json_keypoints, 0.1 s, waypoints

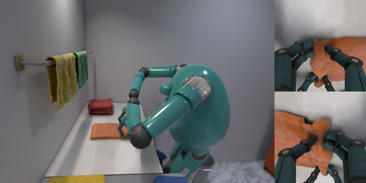R 414 1 800, 21 19 -96, -93 -28 -26, 19, tips 0 -18 145, 12 19 144, -12 16 147. L 375 114 800, 19 -6 -98, 94 29 17, 22, tips 0 19 145, 12 -22 145, -12 -18 146. Base. Camera 170 946 1356, 16 -94 -29, -98 -19 6
{"right": {"points": [389.0, -21.1, 915.1, 431.9, 6.6, 804.8, 396.3, -4.2, 794.9], "thumb": [0.0, -18.1, 145.4], "index": [11.5, 19.1, 144.3], "middle": [-11.5, 16.0, 146.9]}, "left": {"points": [352.1, 120.8, 917.8, 395.0, 119.8, 803.8, 355.8, 107.7, 796.8], "thumb": [0.0, 18.7, 145.3], "index": [11.5, -22.1, 145.4], "middle": [-11.5, -17.9, 146.5]}, "base": [0.0, 0.0, 0.000]}

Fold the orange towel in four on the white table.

{"right": {"points": [386.7, -22.8, 907.0, 434.1, 5.8, 799.5, 408.1, -1.9, 789.9], "thumb": [0.0, -11.6, 145.4], "index": [11.5, 17.6, 146.2], "middle": [-11.5, 8.4, 146.0]}, "left": {"points": [350.7, 121.7, 912.3, 395.9, 121.4, 800.1, 366.8, 112.2, 792.8], "thumb": [0.0, 12.3, 145.4], "index": [11.5, -19.7, 146.5], "middle": [-11.5, -11.5, 146.5]}, "base": [0.1, -0.1, 0.000]}
